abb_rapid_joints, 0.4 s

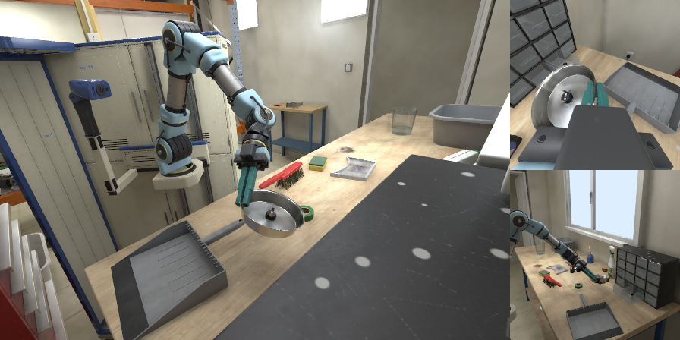R joints 35 19 -2 117 -79 52 133, 469 -595 171, -21 -82 -54, -95 31 -11, 5. Torso joints 625. Camera 524 -1070 457, -4 91 -41, 100 1 -8
MoveAbsJ [34.7,19.5,-2.1,116.6,-79.3,51.9,133.1], vmax, fine, tool0;
g_MoveTo 5.3;
Set_torso [625.3];

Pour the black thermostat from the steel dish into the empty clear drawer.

MoveAbsJ [41.5,21.8,-4.6,108.4,-79.8,44.2,107.8], vmax, fine, tool0;
g_MoveTo 0.0;
